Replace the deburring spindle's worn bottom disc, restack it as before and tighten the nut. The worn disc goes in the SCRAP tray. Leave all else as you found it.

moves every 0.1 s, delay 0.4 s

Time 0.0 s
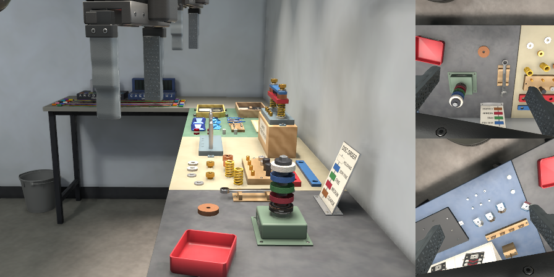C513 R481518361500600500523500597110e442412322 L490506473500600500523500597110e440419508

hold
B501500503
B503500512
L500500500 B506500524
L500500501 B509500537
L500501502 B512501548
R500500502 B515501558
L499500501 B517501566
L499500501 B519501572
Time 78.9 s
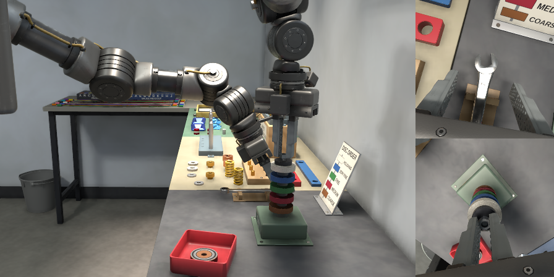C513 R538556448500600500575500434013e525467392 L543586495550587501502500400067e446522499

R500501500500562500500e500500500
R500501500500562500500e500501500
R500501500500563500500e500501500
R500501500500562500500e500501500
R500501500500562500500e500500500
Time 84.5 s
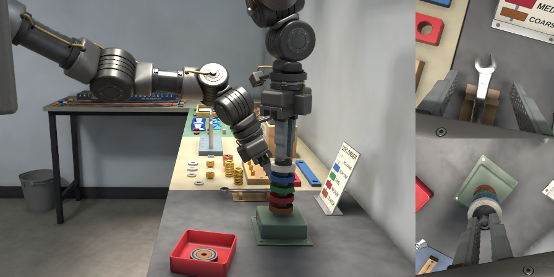C513 R538557448500600500578501562013e523461393 L543587495550587501503500400067e446522499

R500500500500564500500e502507498
R500500500500564500500e500500500
R500500500500564500500e499497501
R500500500500564500500e500500500
R500500500500564500500e500501500
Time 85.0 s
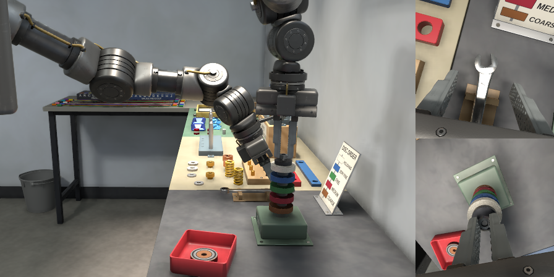C513 R538557448499600500591501459013e525468391 L543586495550587501503500400067e446522499

R500500500500563500500e500500500
R500500500500563500500e500500500
R500500500500563500500e500500500
R500500500500564500500e499499501
R500500500500563501500e499498501
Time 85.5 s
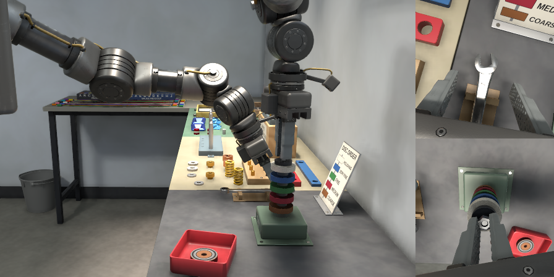C513 R538557448500600501505501400013e525467391 L543587495550587501503500400067e446522499

R500500500500563501500e500500500
R500500500500563501500e501501499
R500500499500564501500e500500500
R500500499500564501500e500500500
R500500499500563501500e501502499
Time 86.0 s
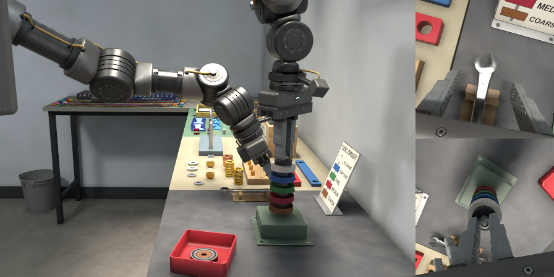C513 R538557448500600500414500449013e525467392 L543586495550587501503500400067e446522499

R500500499500564501500e501502499
R500500500500564500500
R500500500500551500500
R499500500501528500500
hold
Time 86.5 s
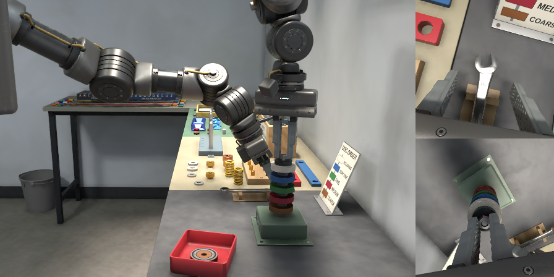C513 R538557448500600500415500553013e525467392 L543586495550587501503500400067e446522499

hold
hold
R499500500500500500510
hold
hold
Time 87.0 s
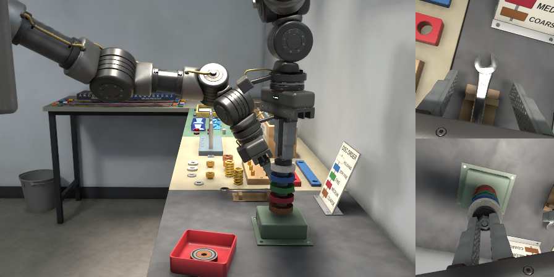C513 R538557448500600500457500590013e525470391 L543587495550587501502500400067e446522499

hold
R500499500500496500500e500496500
R501499500500475500500e500491499
R500499500500453500500
R500500500500440500500
R500499500500437500500e496484503
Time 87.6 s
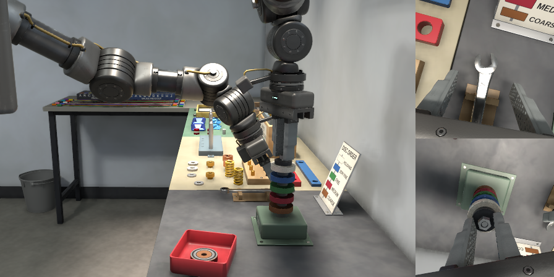C513 R538557448500600500457500590023e525470392 L543586495550587501503500400067e446522499

R500500500500436500500
R500500500500436500500
R500500500500436500500
R500500500500437500500
R500500500500437500500e498494501
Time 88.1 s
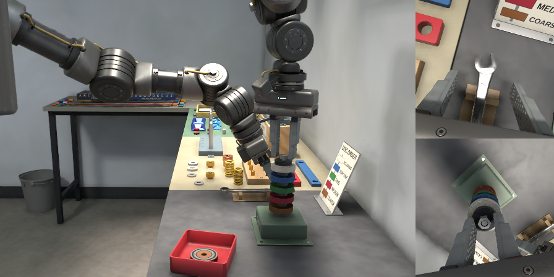C513 R538557448500600500404500527023e524463393 L543586495550587501503500400067e446522499

R500499500500437500500e501500498
R500500499500437500500e502503498
R500500499500437500500e500500500
R500500500500436500500e500500500
R499499501500436500500e499499501
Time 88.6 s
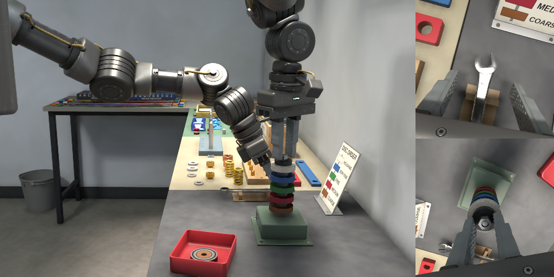C513 R538557448500600500432500427023e522459394 L543586495550587501503500400067e446522499

R499500500500437500500e500500500
R500500500500436500500e501500498
R500500500500437500500e501500498
R500500500500437500500e500499499
R500500500500437500500e500499499
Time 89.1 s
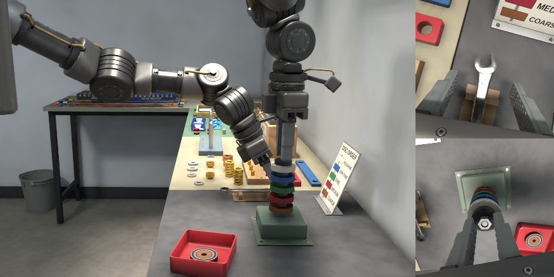C513 R538557448500600500533500406023e522459394 L543586495550587501503500400067e446522499

R500500500500437500500e500498499
R500500500500437500500e500500500
R500500500500436500500e501502499
R500500500500436500500
R500499500500440500476e500498499
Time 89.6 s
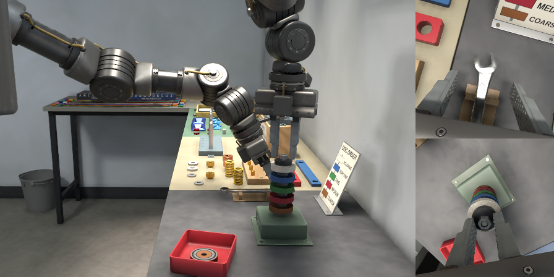C513 R538557448500600500599500486023e522459394 L543587495550587501502500400067e446522499

R500499500500460500500
hold
hold
R500500500
hold
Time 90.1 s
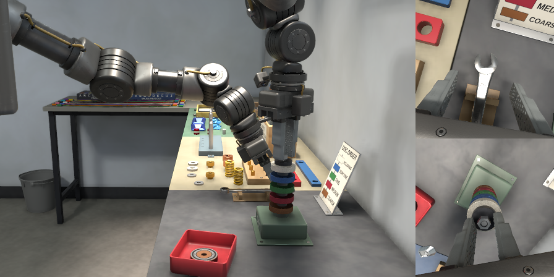C513 R538557448500600500562500579023e522459394 L543586495550587501503500400067e446522499

R500500500500504500500
R500500500500524500500
R500500500500546500500
R500500500500560500500
R500500500500563500500
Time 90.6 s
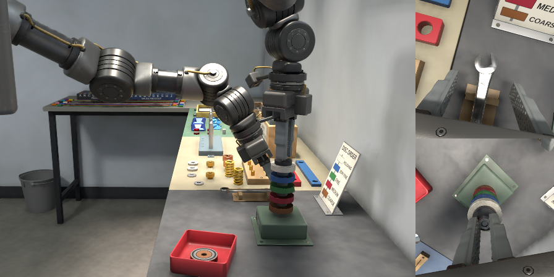C513 R538557448500600500558500581013e522459394 L543586495550587501503500400067e446522499

R500500500500564500500
R500500500500563500500
R500500500500564500500e503508497
R500500500500564500500e501501499
R500500500500564500500e499497501
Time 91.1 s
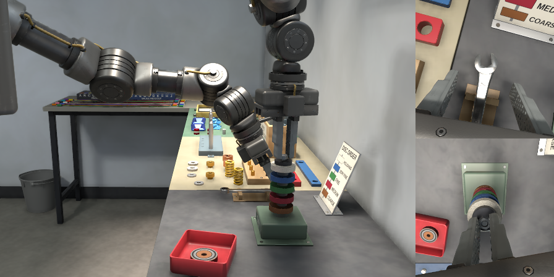C513 R538557448500600500600500501013e524466392 L543586495550587501503500400067e446522499

R500500500500564500500e500499500
R500500500500563500500e500501500
R500500500500564500500e500500500 L500500500
R500500500500563500500e500499500
R500500500500563500500e500500500
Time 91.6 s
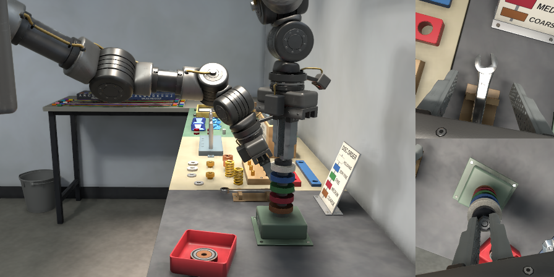C513 R538557448500600500547500412013e525467392 L543586495550587501502500400067e446522499

R500500500500563500500e500501500
R500500500500563500500e500501500
R500500500500564500500e500501500
R500500500500564500500e500500500
R500500500500563500500e500500500
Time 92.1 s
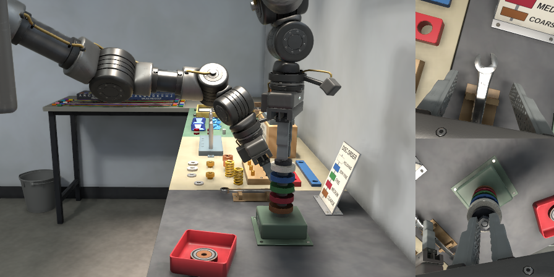C513 R538557448500600500444500417013e525467392 L543587495550587501502500400067e446522499

R500500500500563500500e500500500
R500500500500563500500e500500500
R500500500500563500500e500499500
R500500500500563500500
R500500500500560500500e502507498
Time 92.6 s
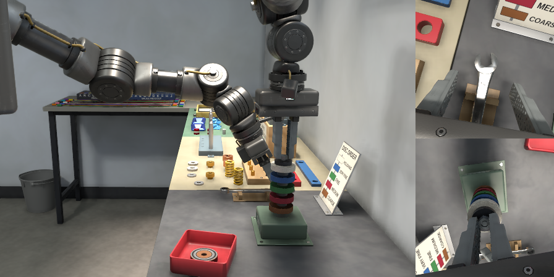C513 R538557448500600500401500512013e525468392 L543587495550587501503500400067e446522499

R500500500500539500500
R500500500500517500500
hold
hold
hold
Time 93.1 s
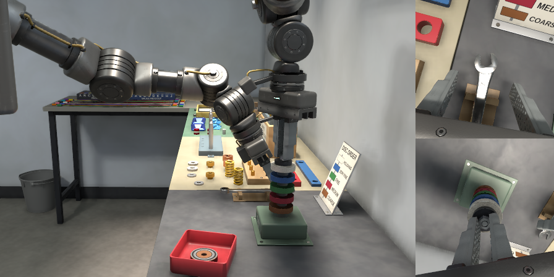C513 R538557448500600500454500589013e525469391 L543587495550587501503500400067e446523499

R500500500500499500510
hold
R500500500500500500500
hold
R499500500500487500500
R499500500500464500500
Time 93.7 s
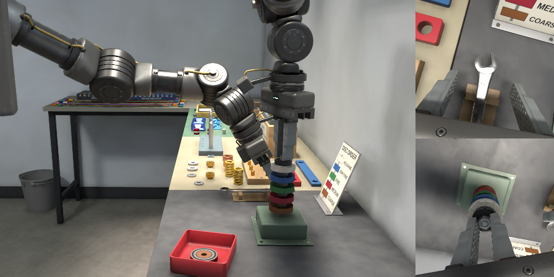C513 R538557448500600500457500590023e525470391 L543587495550587501503500400067e446523499

R500500500500445500500
R500500500500437500500e497484502
R500499500500436500500
R500499499500437500500
R499500500500437500500
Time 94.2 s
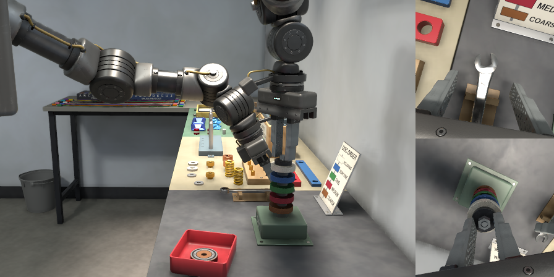C513 R538557448500600500425500566023e525468392 L543587495550587501503500400067e446523499

R500500500500436500500
R500500500500436500500
R500499500500437500500e499496500
R500499500500437500500e501502499
R500500500500437500500e501502499
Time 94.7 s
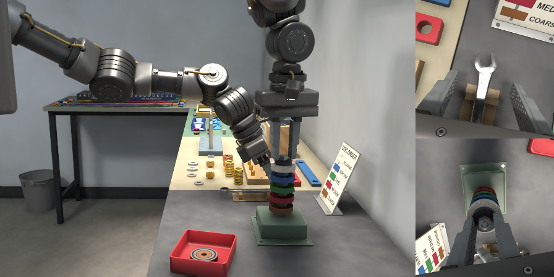C513 R538557448500600500407500463023e522461394 L543587495550587501502500400067e446522499

R500500500500436500500e500500500
R499500500500436500500e500500500
R499500500500436500500e500499499
R500500500500436500500e500499499
R501499500500437500500e500500500
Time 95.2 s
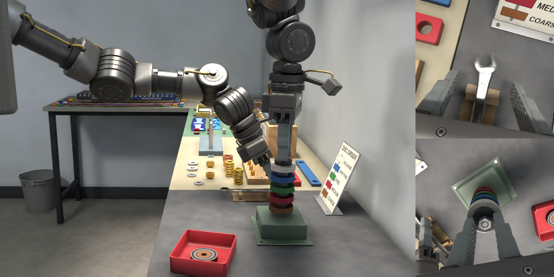C513 R538557448500600500490500401023e522460394 L543587495550587501503500400067e446522499

R500500500500436500500e501501499
R500500500500437500500e500498499
R500500500500436500500e500498499
R500499500500437500500e500499499
R499500500500437500500e501502499
